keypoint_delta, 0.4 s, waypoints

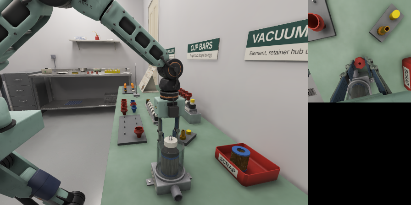R 54 313 494, 1 100 0, 97 -1 25, 37. Camera 366, 0 29 96, 100 0 0

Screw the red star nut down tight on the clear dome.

R499414472526500478472501519
